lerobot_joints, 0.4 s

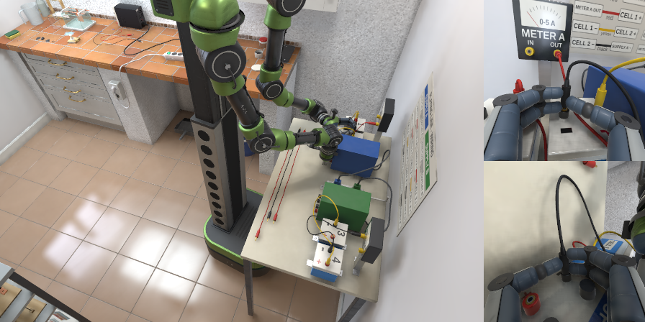R joints -48 12 65 4 -74 -50, 360 210 35, -9 70 -71, -8 71 70, 5, tips 0 -11 126, 12 11 130, -12 11 130. L joints 50 -14 70 91 -88 -35, 441 316 122, 100 2 0, 2 -100 -1, 4, tips 0 11 127, 12 -10 130, -12 -10 130. Torso joints 836. Base. Camera 531 -876 1180, -34 56 -76, 87 48 -4
{"right_j1.pos": -47.8, "right_j2.pos": 11.8, "right_j3.pos": 64.9, "right_j4.pos": 3.9, "right_j5.pos": -74.0, "right_j6.pos": -49.8, "right_grip.pos": 4, "right_thumb_x.pos": 0.0, "right_thumb_y.pos": -10.9, "right_thumb_z.pos": 126.3, "right_index_x.pos": 11.5, "right_index_y.pos": 10.9, "right_index_z.pos": 129.6, "right_middle_x.pos": -11.5, "right_middle_y.pos": 11.5, "right_middle_z.pos": 129.8, "left_j1.pos": 49.5, "left_j2.pos": -13.6, "left_j3.pos": 69.7, "left_j4.pos": 90.6, "left_j5.pos": -88.4, "left_j6.pos": -34.6, "left_grip.pos": 3, "left_thumb_x.pos": 0.0, "left_thumb_y.pos": 10.7, "left_thumb_z.pos": 127.0, "left_index_x.pos": 11.5, "left_index_y.pos": -10.5, "left_index_z.pos": 130.1, "left_middle_x.pos": -11.5, "left_middle_y.pos": -10.0, "left_middle_z.pos": 130.4, "t1.pos": 835.6, "forward.pos": 0.0, "left.pos": 0.0, "turn_left.pos": 0.0}

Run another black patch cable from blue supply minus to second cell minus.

{"right_j1.pos": -47.4, "right_j2.pos": 12.3, "right_j3.pos": 64.5, "right_j4.pos": 4.0, "right_j5.pos": -73.9, "right_j6.pos": -50.1, "right_grip.pos": 0, "right_thumb_x.pos": 0.0, "right_thumb_y.pos": 2.7, "right_thumb_z.pos": 116.9, "right_index_x.pos": 11.5, "right_index_y.pos": -2.1, "right_index_z.pos": 121.7, "right_middle_x.pos": -11.5, "right_middle_y.pos": -0.8, "right_middle_z.pos": 122.4, "left_j1.pos": 49.2, "left_j2.pos": -13.2, "left_j3.pos": 69.1, "left_j4.pos": 90.9, "left_j5.pos": -88.2, "left_j6.pos": -34.8, "left_grip.pos": 17, "left_thumb_x.pos": 0.0, "left_thumb_y.pos": 19.8, "left_thumb_z.pos": 130.2, "left_index_x.pos": 11.5, "left_index_y.pos": -18.5, "left_index_z.pos": 130.8, "left_middle_x.pos": -11.5, "left_middle_y.pos": -19.1, "left_middle_z.pos": 131.1, "t1.pos": 835.6, "forward.pos": -0.3, "left.pos": -0.1, "turn_left.pos": 0.0}
